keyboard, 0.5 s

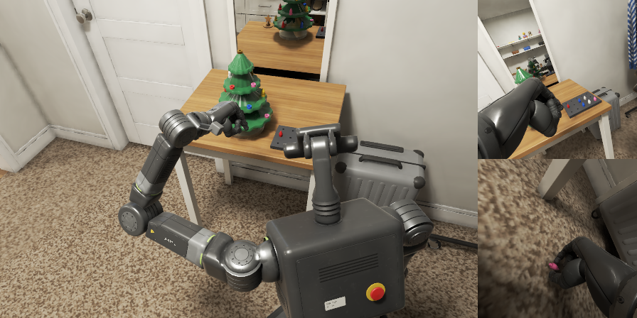R 396 1579 650, 15 99 -8, -25 12 96, 9, tips 15 30 124, 16 65 125, 6 43 74, -10 40 66, -21 39 60. L -22 590 723, 54 81 22, -38 47 -80, 0, tips 21 -44 80, 17 -48 125, 6 -44 74, -10 -40 66, -22 -39 60. Base. Camera 1596, -5 70 71, 100 7 0

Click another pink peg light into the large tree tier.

R> f1 z3 thumb 0 -4 0 index -1 4 1
